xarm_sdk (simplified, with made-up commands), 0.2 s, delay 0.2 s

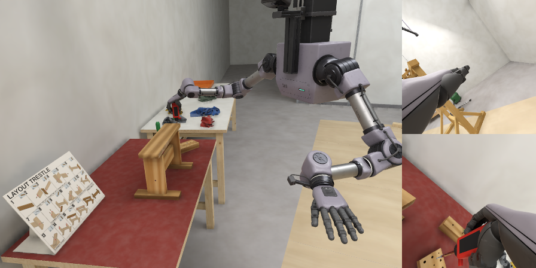R 483 -697 303, -4 -18 -98, 79 -60 7, 31, tips -7 19 121, 22 61 123, 5 70 125, -13 77 122, -32 65 109. L 436 609 269, 21 42 -88, -40 -79 -47, 29, tips 55 -104 74, 30 -143 97, 5 -153 102, -20 -145 97, -44 -122 85. Base. Camera 932 1067 801, -32 -89 -34, -93 35 -6
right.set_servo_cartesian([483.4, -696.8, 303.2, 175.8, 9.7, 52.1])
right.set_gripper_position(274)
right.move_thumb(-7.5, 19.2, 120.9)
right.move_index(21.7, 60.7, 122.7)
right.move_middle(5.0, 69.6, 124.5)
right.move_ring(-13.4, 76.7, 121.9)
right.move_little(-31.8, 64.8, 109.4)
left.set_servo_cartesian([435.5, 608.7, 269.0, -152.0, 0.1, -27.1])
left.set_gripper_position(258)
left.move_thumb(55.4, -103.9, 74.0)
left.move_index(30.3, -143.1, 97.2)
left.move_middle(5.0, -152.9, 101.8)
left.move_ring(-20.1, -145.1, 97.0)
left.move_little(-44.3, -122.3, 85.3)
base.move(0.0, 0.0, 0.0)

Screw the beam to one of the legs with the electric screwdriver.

right.set_servo_cartesian([509.5, -644.3, 386.3, 176.6, 10.4, 69.1])
right.set_gripper_position(142)
right.move_thumb(11.5, 67.2, 104.8)
right.move_index(19.8, 39.2, 111.9)
right.move_middle(6.0, 54.6, 118.6)
right.move_ring(-10.4, 68.7, 120.1)
right.move_little(-23.8, 66.9, 109.4)
left.set_servo_cartesian([435.9, 608.6, 269.1, -152.0, 0.1, -27.1])
left.move_index(30.4, -143.0, 97.2)
left.move_middle(5.0, -153.0, 101.8)
left.move_ring(-19.8, -145.1, 97.0)
left.move_little(-44.4, -121.7, 85.2)
base.move(-0.1, -0.1, 0.0)
